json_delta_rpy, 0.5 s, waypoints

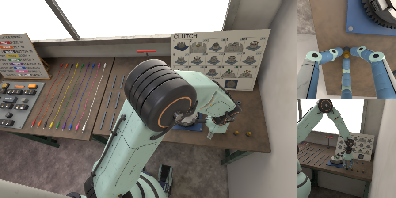R 275 -344 29, 0 0 -100, 90 -44 0, 19, tips 0 -18 146, 15 9 147, -15 9 147. Base. Camera 21 -212 810, 45 23 -87, 15 -97 -18

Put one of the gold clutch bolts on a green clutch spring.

{"arm": {"position": {"x": 0.3, "y": -0.4, "z": 0.4}, "rotation": {"roll": 0.0, "pitch": 0.0, "yaw": 0.1}, "grip": 0.02, "thumb": {"thumb_x": 0.0, "thumb_y": 8.1, "thumb_z": -1.5}, "index": {"index_x": -9.1, "index_y": -5.5, "index_z": -3.4}, "middle": {"middle_x": 8.7, "middle_y": -5.3, "middle_z": -3.4}}, "base": {"forward": 0.0, "left": -0.1, "turn_left": 0.0}}
